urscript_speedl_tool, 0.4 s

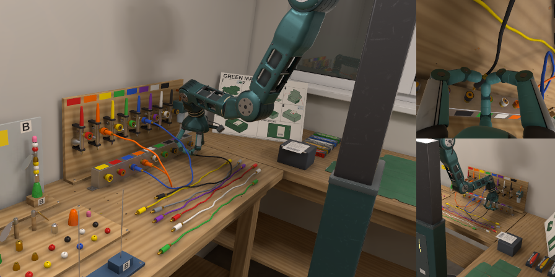R -15 510 1288, -11 99 -13, -57 -17 -80, 8, tips 0 -17 136, 8 5 135, -10 6 136. Base. Camera 1403, 3 32 95, 99 -10 0

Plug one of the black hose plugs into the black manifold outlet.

speedl(in_tool([-0.038, -0.001, 0.028, -0.09, -0.01, -0.33]), a=5)
rq_move(255)
set_thumb([0.000, 0.000, 0.000])
set_index([0.000, 0.000, 0.000])
set_middle([0.000, 0.000, 0.000])
set_base([0.000, 0.000, 0.000])
